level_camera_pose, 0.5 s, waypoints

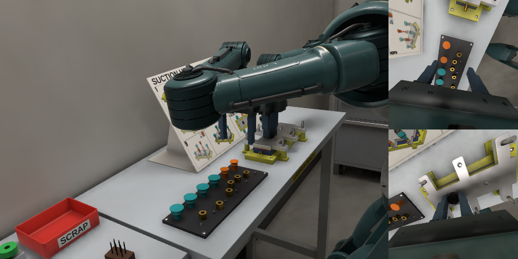R 200 407 1007, 0 100 0, 73 0 68, 25. L 83 344 843, -1 100 0, 82 1 -57, 69. Base. Camera 468, -3 35 94, 100 8 0
R550602502500600500573500568025 L521586461499600500582501443069 B500500500

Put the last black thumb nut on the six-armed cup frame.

R550602502500600500569500573041 L521587461499600500582501443030
